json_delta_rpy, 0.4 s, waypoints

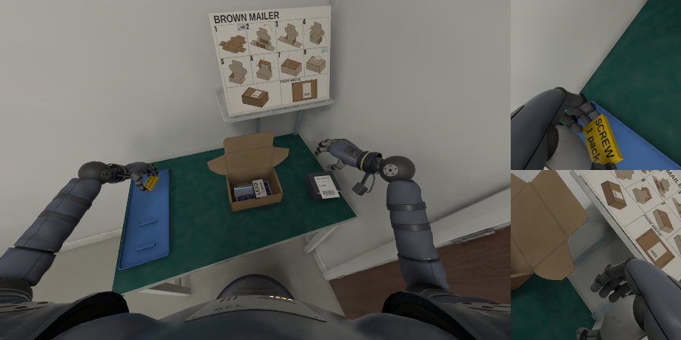R 544 -256 996, 46 16 -87, 63 63 45, 50, tips 15 14 125, 21 79 126, 4 79 125, -12 80 122, -28 82 109. L 529 444 871, 0 0 -100, -99 12 0, 60, tips 15 -9 124, 21 -83 125, 4 -84 125, -13 -78 122, -27 -80 109. Base. Head 0 52. Camera 125 0 1468, 62 0 -79, 0 -100 0

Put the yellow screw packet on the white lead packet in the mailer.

{"right": {"position": {"x": -0.1, "y": 0.0, "z": 0.1}, "thumb": {"thumb_x": 0.1, "thumb_y": 0.0, "thumb_z": 0.0}, "index": {"index_x": -0.3, "index_y": 0.3, "index_z": 0.1}, "ring": {"ring_x": 0.0, "ring_y": 0.1, "ring_z": 0.0}}, "left": {"position": {"x": -46.0, "y": -128.9, "z": 3.2}, "rotation": {"roll": -0.3, "pitch": 1.4, "yaw": -25.8}, "grip": 0.47, "thumb": {"thumb_x": 0.4, "thumb_y": -14.7, "thumb_z": -1.2}, "index": {"index_x": -0.5, "index_y": 9.4, "index_z": -0.8}, "middle": {"middle_x": 0.0, "middle_y": 4.5, "middle_z": -0.7}, "ring": {"ring_x": 0.2, "ring_y": 0.8, "ring_z": -0.1}, "little": {"little_x": -0.1, "little_y": 0.2, "little_z": 0.0}}, "head": {"pan": 0.0, "tilt": -0.1}}
